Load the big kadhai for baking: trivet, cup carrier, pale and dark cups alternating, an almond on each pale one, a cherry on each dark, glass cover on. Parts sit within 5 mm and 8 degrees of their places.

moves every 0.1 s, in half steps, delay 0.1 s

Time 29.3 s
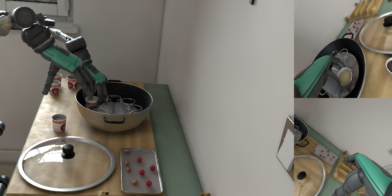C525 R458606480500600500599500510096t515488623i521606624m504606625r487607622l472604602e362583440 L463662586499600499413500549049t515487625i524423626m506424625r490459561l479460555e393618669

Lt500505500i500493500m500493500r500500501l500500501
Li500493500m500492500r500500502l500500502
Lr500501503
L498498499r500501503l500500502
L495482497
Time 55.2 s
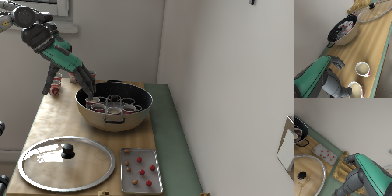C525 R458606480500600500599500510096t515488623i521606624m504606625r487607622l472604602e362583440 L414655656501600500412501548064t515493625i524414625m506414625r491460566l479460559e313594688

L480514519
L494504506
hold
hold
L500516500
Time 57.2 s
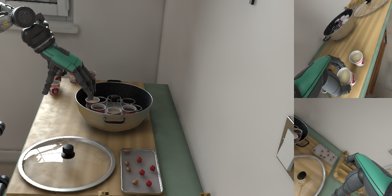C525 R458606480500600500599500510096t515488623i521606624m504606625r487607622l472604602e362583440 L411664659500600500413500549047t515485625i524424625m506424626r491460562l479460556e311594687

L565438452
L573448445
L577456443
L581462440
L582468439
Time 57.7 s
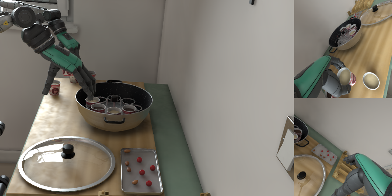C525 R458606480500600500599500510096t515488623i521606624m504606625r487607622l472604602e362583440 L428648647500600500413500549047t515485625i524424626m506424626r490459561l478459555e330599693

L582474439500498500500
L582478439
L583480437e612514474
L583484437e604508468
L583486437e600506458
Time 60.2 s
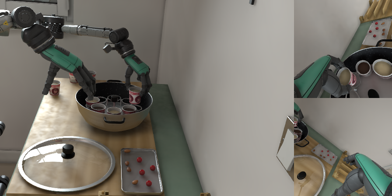C525 R458606480500600500599500510096t515488623i521606624m504606625r487607622l472604602e362583440 L504649590500600501412500548047t515485625i524424626m506424626r490459561l478459555e410608643

L500544500501500498500
L500538500t501497500i500502500
L500530500t500499500i500501500m500501500
L500518500t500501500i500499500m500499500
L500510500t500501500i500498500m500498500
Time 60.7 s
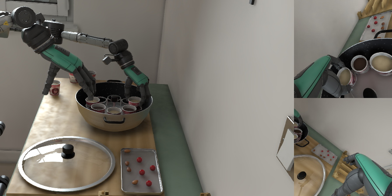C525 R458606480500600500599500510096t515488623i521606624m504606625r487607622l472604602e362583440 L504660590501600502413500549047t515486625i524424626m506424626r490459561l478459555e409614642

Lt500502500i500498500m500498500
L498500499t500503500i500497500m500497500
Lt500505500i500493500m500493500r500500501l500500501
L499500502i500493500m500493500r500500502l500501502
Ll501501503
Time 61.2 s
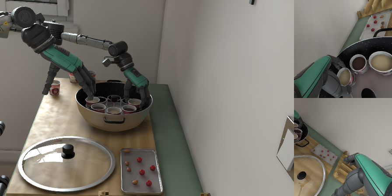C525 R458606480500600500599500510096t515488623i521606624m504606625r487607622l472604602e362583440 L504662590501600501413500549055t515490625i524419626m506419626r490459561l478459555e409614642

Lr500500502l501501503
Lr500500502
L500488500r500500502
L500468500r500500502
L492446509t500501500i500499500m501499500
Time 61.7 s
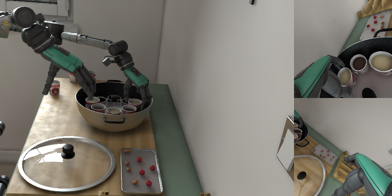C525 R458606480500600500599500510096t515488623i521606624m504606625r487607622l472604602e362583440 L504660590501600501413500549063t515492625i524415626m506415626r490459565l479461559e409614642

L481430528
L466430552e478472561
L453448574e465480581
L442470589499500502500e451494589
L439490594e443504587
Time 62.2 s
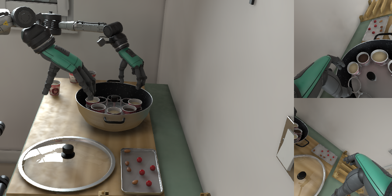C525 R458606480500600500599500510096t515488623i521606624m504606625r487607622l472604602e362583440 L496645602501600501413501549064t515493625i524414626m507414626r490459566l479461559e405608655

L438502596e433506584
L439512594e431508576
L439516594e426506568
L439520594
L439522594
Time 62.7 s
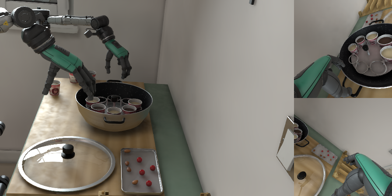C525 R458606480500600500599500510096t515488623i521606624m504606625r487607622l472604602e362583440 L480647627501600501413500549064t515493625i524414626m507414626r490459566l479461559e387610676

L439526594
L440526592499502502500
L440526592
L440524592
L440524592
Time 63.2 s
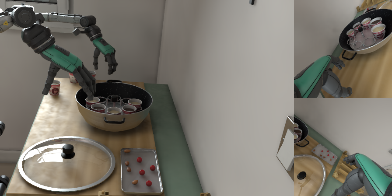C525 R458606480500600500599500510096t515488623i521606624m504606625r487607622l472604602e362583440 L463654652500600500413500549064t515493625i524414626m507414626r490459566l479461559e365610689

L441522591
L442520589
L451516578
L462510561
L475506539
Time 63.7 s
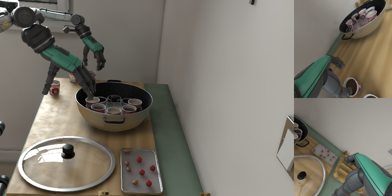C525 R458606480500600500599500510096t515488623i521606624m504606625r487607622l472604602e362583440 L449659675500600500413500549064t515493625i524414626m507414626r490459566l479461559e346605693

L487502518
hold
hold
hold
L501514498
L501530498
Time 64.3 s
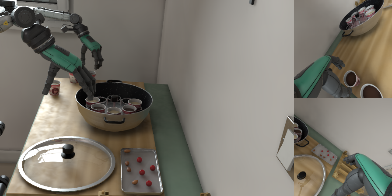C525 R458606480500600500599500510096t515488623i521606624m504606625r487607622l472604602e362583440 L446659679500600500413500549064t515493625i524414626m507414626r490459566l479461559e343604694

L500542500502498501500
L502544501t500498500i500502500m500503500
L501536498500500500500t500493500i500507500m500509500
L499526497t500489500i500511500m500512500
L500512500t500489500i500511500m500513500
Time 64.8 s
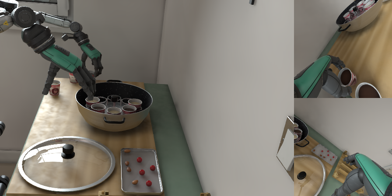C525 R458606480500600500599500510096t515488623i521606624m504606625r487607622l472604602e362583440 L446670679499600501413499549055t515489625i524418626m507420626r490459566l479461559e345606693

Lt500495500i500513500m500509500
Lt500500499i499501500m500501499
Lt500496499i499500499m499501498r500500498l500500499
L500498500r500500497l500500498
L502488497t500493499i500503499m500503499l500500497
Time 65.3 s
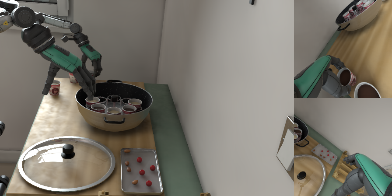C525 R458606480500600500599500510096t515488623i521606624m504606625r487607622l472604602e362583440 L446671679499600501413499549047t515487624i524425626m506425625r490459565l479461559e345606693

L506474490t500494500r500500497
L515454478500498500500
L525438464500496500500
L535430447500494500500r500499499l500499499
L544430431500490500500e547500495
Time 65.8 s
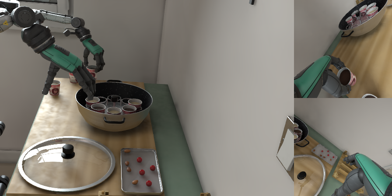C525 R458606480500600500599500510096t515488623i521606624m504606625r487607622l472604602e362583440 L450660673499600500412499547046t515486624i524425625m506425625r490459561l478461556e347606693

L552436422500488500500
L555444416500488500500
L557456413500488500500
L558460411501486498500
L559466409501486498500
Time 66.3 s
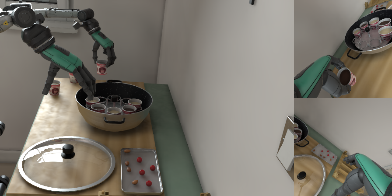C525 R458606480500600500599500510096t515488623i521606624m504606625r487607622l472604602e362583440 L465645651499600500407499537046t515486625i524425625m506425625r490459561l478460555e363607690

L559474409500486500500
L560482408498488499500
L563486407499488497500
L561492406501486498500
L560500408501488498500e575492430
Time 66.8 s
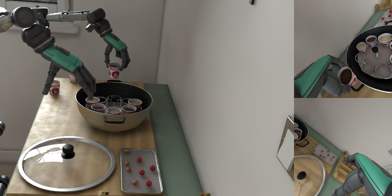C525 R458606480500600500599500510096t515488623i521606624m504606625r487607622l472604602e362583440 L482640626500600500403500526045t515485625i524425625m506427625r490459561l478460555e385608678

L558512411500490500500e567494428
L554522418500490500500e557500429
L541532436501492498500e540508442
L528532459499494497500
L513520482
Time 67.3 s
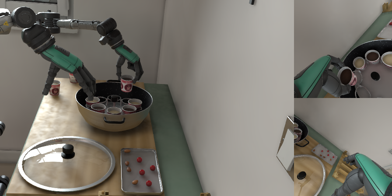C525 R458606480500600500599500510096t515488623i521606624m504606625r487607622l472604602e362583440 L496645605500600501401499517045t515485625i524425625m506427625r490459561l478460555e402608659

L502508497
hold
L499500502
L500502500
L501514503
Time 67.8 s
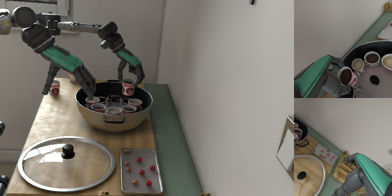C525 R458606480500600500599500510096t515488623i521606624m504606625r487607622l472604602e362583440 L496647604500600501401500516045t515485625i524425625m506427625r490459561l478460555e403609657

L501526505497500501500
L502538508496500502500
L501546505496500502500
L500544500497500501500
L498538499t501496500m500501501
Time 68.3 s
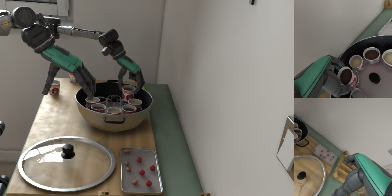C525 R458606480500600500599500510096t515488623i521606624m504606625r487607622l472604602e362583440 L497656605499600498401499516045t515485625i524425625m506427625r490459561l478460555e403613657

L500528500t500499500i500501500m500501500
L499522502t500501500i500499500m500499500
Lt500501500i500498500m500498499
L500504500t500502500i500498500m500497500
Lt500503500i500498500m500497500
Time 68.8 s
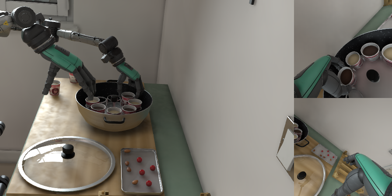C525 R458606480500600500599500510096t515488623i521606624m504606625r487607622l472604602e362583440 L497662605499600498401499516048t515487625i524423625m506425625r490459561l478460555e402616657

Lt500506500i500494500m500493500r500500501l500500501
Li500493500m500491500r500500502l500500502
Lt500503500r500501503
Lr500501503l500500502
L498496499t501500500r500501503
